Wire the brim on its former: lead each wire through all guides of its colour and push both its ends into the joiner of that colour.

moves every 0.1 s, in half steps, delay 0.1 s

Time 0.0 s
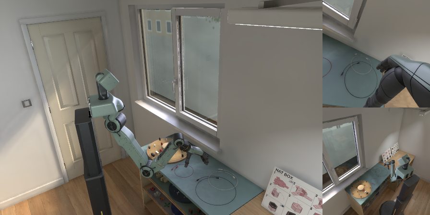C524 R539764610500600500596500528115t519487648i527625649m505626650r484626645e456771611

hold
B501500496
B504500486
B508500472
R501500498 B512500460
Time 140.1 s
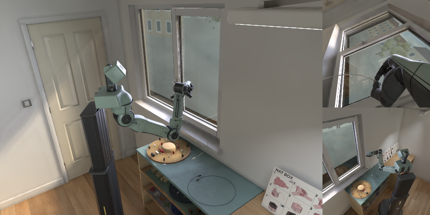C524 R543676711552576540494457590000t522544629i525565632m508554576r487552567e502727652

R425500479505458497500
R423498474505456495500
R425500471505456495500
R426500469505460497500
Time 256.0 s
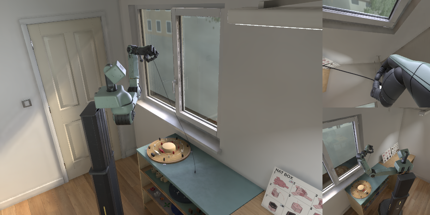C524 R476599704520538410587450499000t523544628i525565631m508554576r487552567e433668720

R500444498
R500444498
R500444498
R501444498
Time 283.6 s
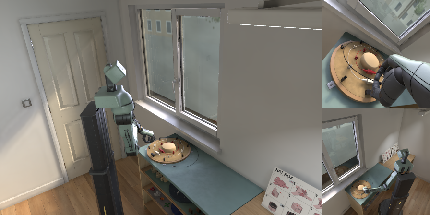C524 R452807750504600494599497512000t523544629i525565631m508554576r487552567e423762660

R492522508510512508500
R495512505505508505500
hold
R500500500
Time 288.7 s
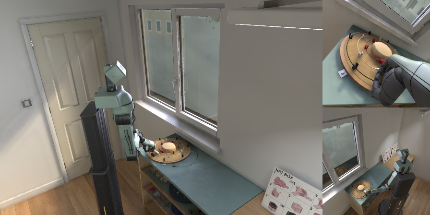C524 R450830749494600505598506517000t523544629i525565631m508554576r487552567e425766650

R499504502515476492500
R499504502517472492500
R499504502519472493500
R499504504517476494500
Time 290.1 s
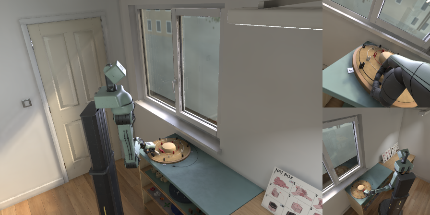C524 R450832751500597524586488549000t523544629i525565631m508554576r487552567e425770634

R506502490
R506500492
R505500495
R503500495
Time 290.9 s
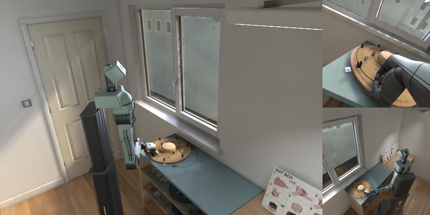C524 R452833749499597526586487549000t523544629i525565631m508554576r487552567e425770631

R503500495t502517492i505480484
R504500491t503523487i506475478
R505500488t503524486
R507500488i507474477
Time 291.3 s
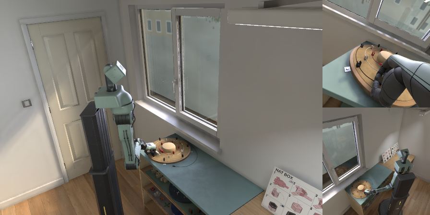C524 R452833749499597526586487549000t523544629i525565631m508554576r487552567e425770630

R509500485
R509500485
R509500485
R512500483
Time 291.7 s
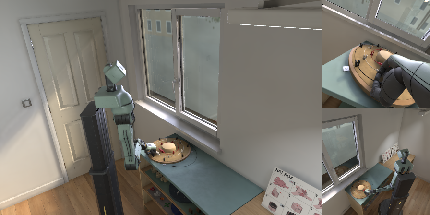C524 R453833747499596526586487549000t523544629i525565631m508554576r487552567e425771628

hold
R512500483t503526483i506476481
hold
hold
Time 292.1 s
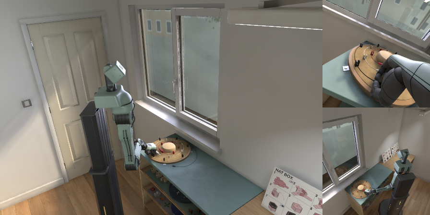C524 R453833747499597526586487549000t524544629i525564631m508554576r487552567e425771628

R507502488
R504502493
R503502497
R500502500
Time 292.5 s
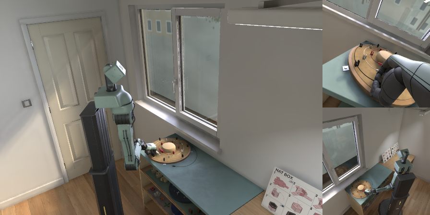C524 R453833747500597526586487549000t524544629i525565631m508554576r487552567e425770628

R498500500
hold
hold
Rt501514493i503486492
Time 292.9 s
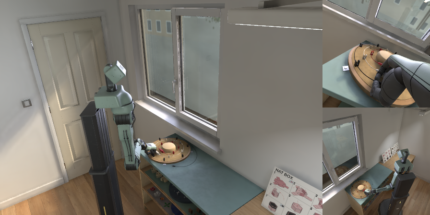C524 R453833747500597526586487549000t524544629i525565631m508554576r487552567e425770629

Rt501500500i500499500
Rt500499500i500501500
hold
R500502500t500499500
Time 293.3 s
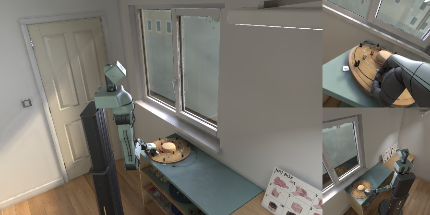C524 R453833747499597526586487549000t524543629i525566632m508554576r487552567e425770629

Rt500499500i500501500
Rt500495500i499505500m500500501r500500501
Rt499494500i499508499m500499506r500498505
Rt499496500m500500507r500499506
Rt499500500i500502499m500500507r500499506
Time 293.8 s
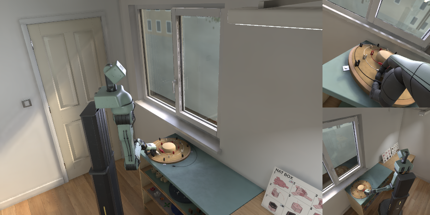C524 R453833747499597526586488549003t524540629i524570632m508554577r487552568e425770629

Rt499503500i500499500m500500507r500499506
Rm500498505r500498505
Rm500499504r500498504
hold
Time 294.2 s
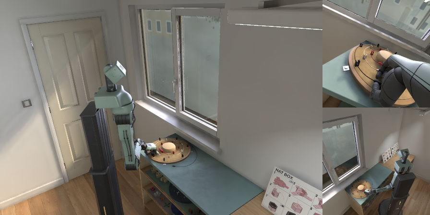C524 R453833747499597526586487549004t522540629i524573631m508552588r487549577e425770629

hold
R500492500t500497500i500503500r500500501
R500482500
R502468500
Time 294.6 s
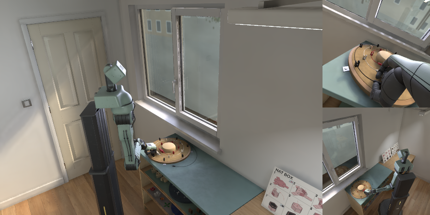C524 R453832747499597526586487549004t522539629i524574631m508552589r487548579e425770629

R505458497
R519462485498494500500
R534472471496488499500
R553484454495482497500
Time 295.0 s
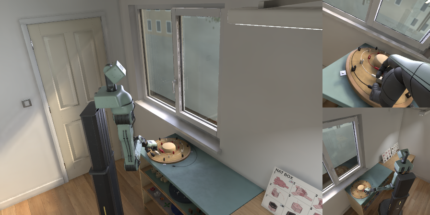C524 R456824745499597525585488552008t522537629i524576631m508552590r487548580e425771627

R567494444493478496500
R572500441493476496500
R572500441492476494500
R570502441494476493500
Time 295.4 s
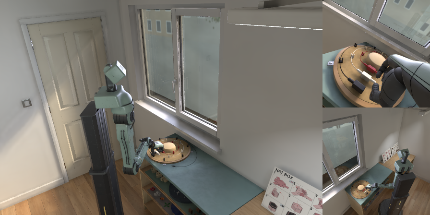C524 R468822734497598520576489564008t522537629i524576631m508552590r487548580e425771618

R568506442494476493500
R568510440494476493500
R568512442494478493500
R569516444494478491500
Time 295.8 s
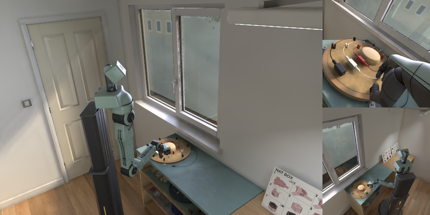C524 R485824719498599515561489579008t522537629i524576631m508552590r487548580e422771613

R569518444494476491500
R566518442494476491500
R565516445494478491500
R551512455494482493500
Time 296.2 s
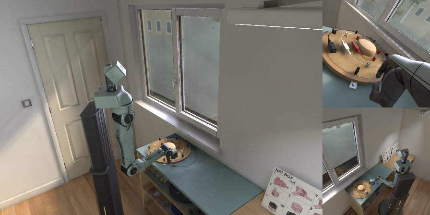C524 R500828706502599511545489589008t522537629i524576631m508552590r487548580e423771616

R536508471497488495500
R519504485498494499500
R507502494
hold
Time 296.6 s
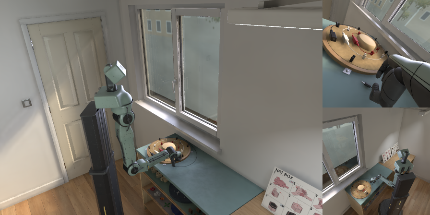C524 R507829700503599510538490592008t522537629i524576631m508552590r487548580e426771618

R500500500500500498500
hold
hold
R498518500
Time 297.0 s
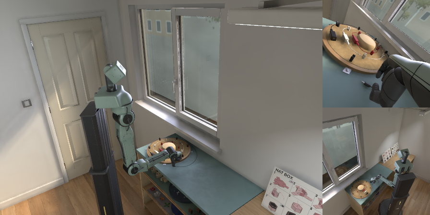C524 R507829700504599509537490592008t522537629i524576631m508552590r487548580e426771618

R496536501500502500500
R497542503
R498540500500502500500
R500532500
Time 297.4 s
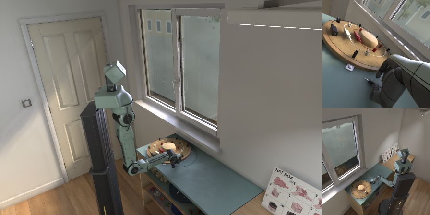C524 R506837700504599509538490592008t522537629i524576631m508552590r487548580e426771619

R500522500
R500510500
hold
hold
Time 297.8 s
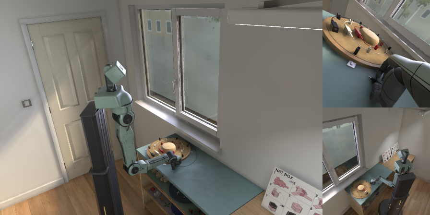C524 R506840700504599509539490592007t522538628i524576631m508552590r487548580e426771619

Rt500503501i500496500
Rt500505501i500495500
Ri500495500
Ri501495500
Ri501495500
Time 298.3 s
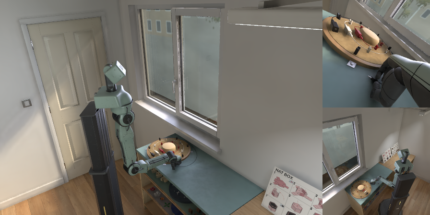C524 R506840700504599509539490592000t522542628i524571631m508552590r487548580e426771619

Rt500501501i501495500
Rt500498501i500499500
Rt500500499i500498498m500500499r500500499
Rt500502499i500498498m500499496r500500496
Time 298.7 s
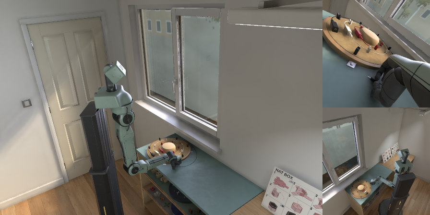C524 R507840700504599509539490592000t522543628i525567631m508552590r487548580e426771619

hold
Ri501497499m500500496r500500496
Rm500500496r500500497
Rt501502500m500500496r500500497
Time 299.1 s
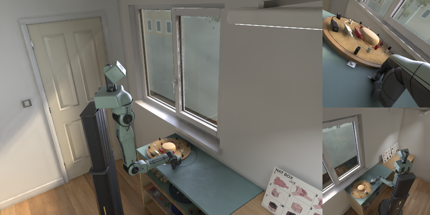C524 R506840700504599509539490592000t522543627i525567630m508551585r487548576e426771619

Ri500497499m500500496r500500497
Rm500500497r500501497
R500500500
R500492500m500501498r500501498
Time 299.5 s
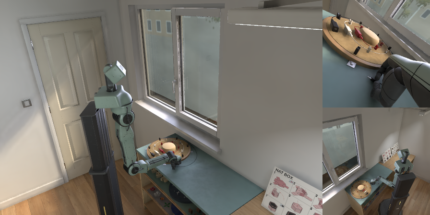C524 R507840700504599509539490592000t522543627i525566630m508552580r487549572e426771619

R500490500
Rt500504499m500502499r500502499
Rm500501499
R500498500
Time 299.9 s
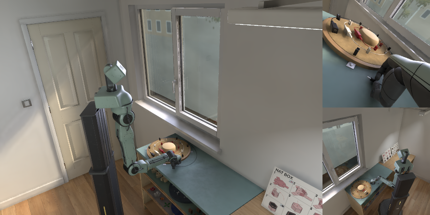C524 R507839700504599509539490592000t522543628i525566630m508553578r487550569e426771619

Ri501497499
R496494501500502502500t501507497i501493497m500500501r500499501
R491484504503502503500t502512494i502488494
R483468508503504505500t502515492i503485491m499500500r500500499
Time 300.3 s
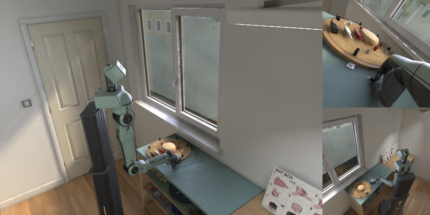C524 R506839700504599509539490591000t522544628i525566631m508553578r487551569e426771619

R474450511504506509500t502516492m500500499
R468438514505506511500i503485491m500500498r500501498
R467432518505506511500t502516491
R469430524504508509500
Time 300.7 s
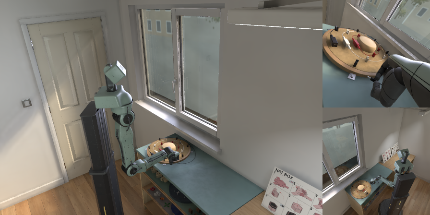C524 R501828703498599513544489589000t522544628i525566631m508553577r487551568e423771617

R469430526504508507500
R467432527502510501500
R464432529499512496500
R461438532496514491500
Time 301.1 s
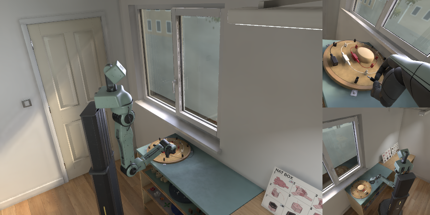C524 R494812709495599516550489586000t522545628i526566631m508553576r487552568e421771615

R459442535495518487500
R459444533497518486500
R463444532499514488500
R468444530501506496500
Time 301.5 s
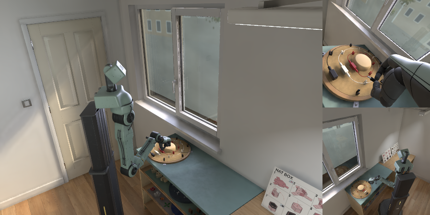C524 R485799716506599512560487579000t522545628i526566631m508553576r487552568e422771613

R476446527506496509500
R481452521511490518500
R484458520514488521500
R480468519514490521500
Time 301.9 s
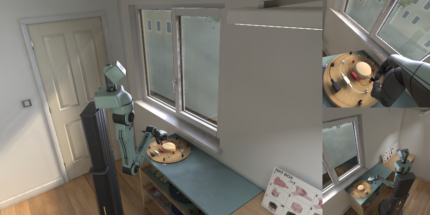C524 R479787722502599517560485579000t522545628i526566631m508553576r487552568e425771618

R471488517512496516500
R463510517511504510500
R459528516509512504500
R460534514508514500500
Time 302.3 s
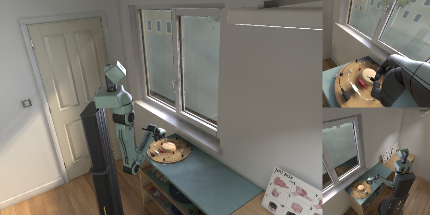C524 R473784727490596526560485579000t522545628i526566631m508553576r487552568e425771618

R470526512506510499500
R483516506504506499500
hold
hold
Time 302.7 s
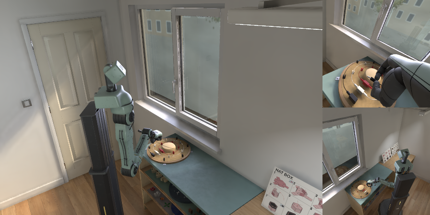C524 R466790730493595530566481573000t522545628i526566631m508553576r487552568e423771612

R500500500
hold
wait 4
R504490501500498498500
R507482504499494496500
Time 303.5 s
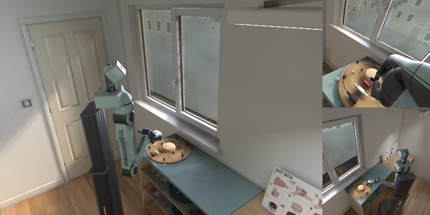C524 R466790730493595531566481573000t522545628i526566631m508553576r487552568e422771612

R510474508501492496500
R513474509501492496500
R508484506501494496500
R502498501
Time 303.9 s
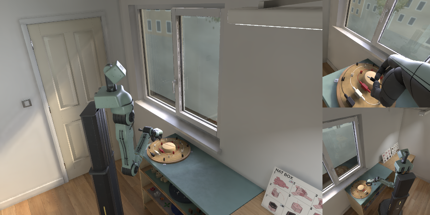C524 R468785731494595531561479576000t522545628i526566631m508553576r487552568e424771616

R498514499500500502500
R495524495499504504500
R494526493
R495524495500504502500t503516491m500501499
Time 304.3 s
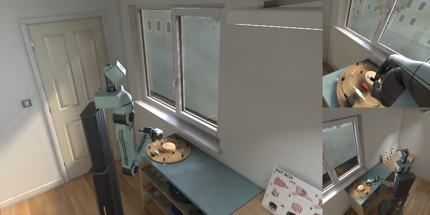C524 R468787731494595530562479576000t522545628i526566631m508553576r487552568e423771615

R495522495500504502500
R497518495499504502500
R502514500498500500500
R507510502500496498500
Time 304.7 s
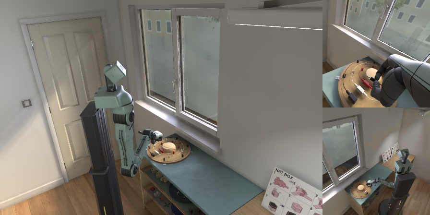C524 R467792730493595530564481574000t523545628i526566631m508554576r487552568e422771612

R504522501499500494500
R497542497498508490500
R490558494495514487500
R488560493495516487500
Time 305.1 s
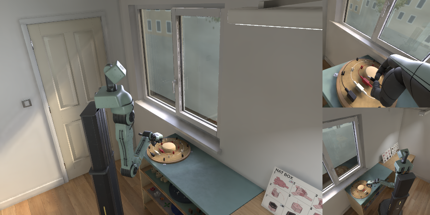C524 R468798730497596529564479574000t523545628i526566631m508554576r487552568e422771611

R488554493495516489500
R490546494496514491500
R495526497
R500508498
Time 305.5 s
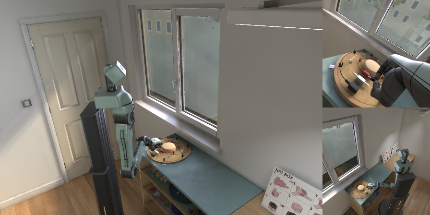C524 R466810728509597524571477567000t523545628i526566631m508554576r487552568e422770608

hold
R500500500
hold
hold
hold
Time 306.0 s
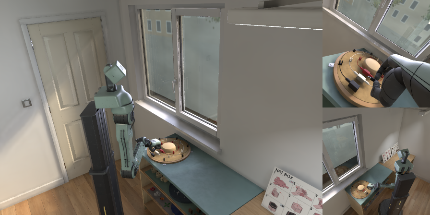C524 R466811728509597524571476566000t523545628i526566631m508554576r487552568e422770607

hold
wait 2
R498510500
R498520500
R496524499500502502500
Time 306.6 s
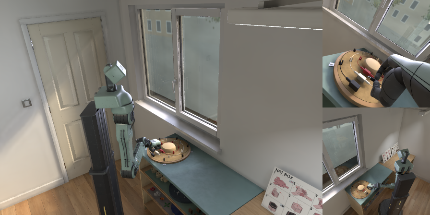C524 R466813728509597524571476566000t523545628i526566631m508554576r487552568e422770607

R496524499503502503500
R494524499
R494520499500500502500
R496516499
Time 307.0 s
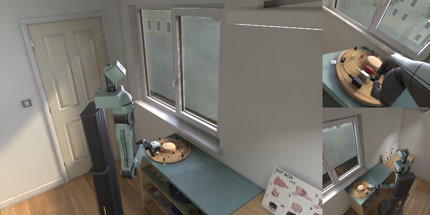C524 R464818728508596525572477566000t523545628i526566631m508554576r487552568e422770607

R500514500
R503512503502504500500
R506506507502508500500
R500504508502514500500
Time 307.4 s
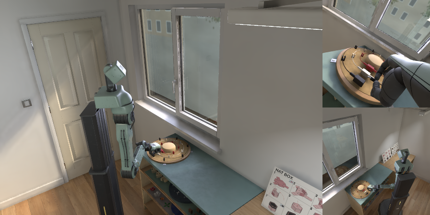C524 R465821729508596526573477564000t523545628i526566631m508554576r487552568e422770607

R494506510502518500500
R493506506500512500500
R499502502500504500500
hold
